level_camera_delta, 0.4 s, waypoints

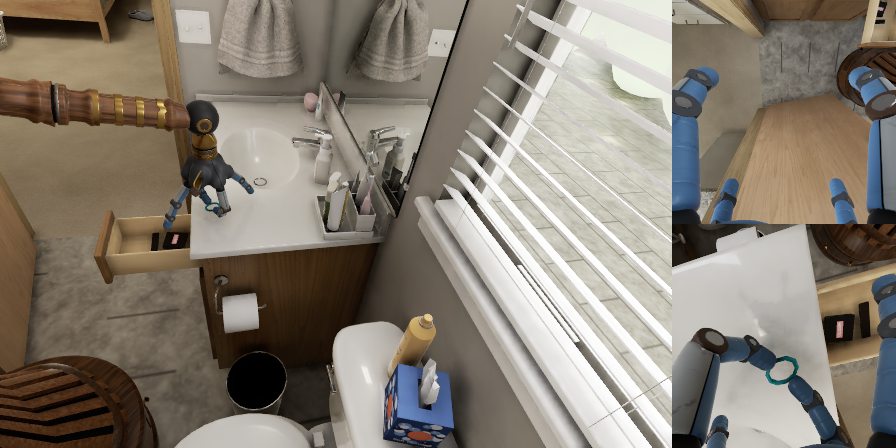R -259 742 827, 0 100 0, -69 0 72, 28, tips 0 -26 161, 130 0 169, 0 21 160, -130 0 169. L -841 171 1246, 0 100 0, 86 0 -51, 195, tips 0 110 179, 110 0 179, 0 -110 179, -110 0 179. Camera 909, 9 67 73, 99 -13 0

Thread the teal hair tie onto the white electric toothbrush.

R505480500500501500501t500500501i497500503m500500502r503500502 L499499500
